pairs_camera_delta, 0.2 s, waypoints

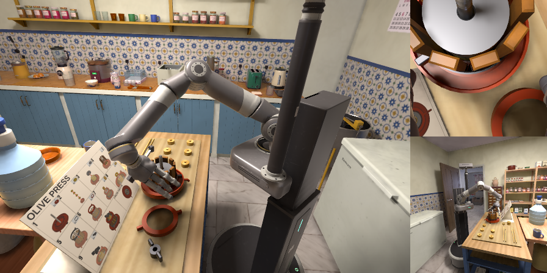R -233 202 932, 20 59 78, 87 26 -42, 152, tips 0 -92 176, 30 121 160, 0 90 178, -30 118 162. Base. Camera 758, 3 -87 -49

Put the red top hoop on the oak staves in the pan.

position x=+0 y=+34 z=-35 rotation rx=-3.5 ry=+0.7 rz=+2.8 thumb thumb_x=+0 thumb_y=+0 thumb_z=+0 index index_x=+0 index_y=+2 index_z=-2 middle middle_x=+0 middle_y=+0 middle_z=+0 ring ring_x=+0 ring_y=+4 ring_z=-5 | base forward=+0 left=+0 turn_left=+0.0
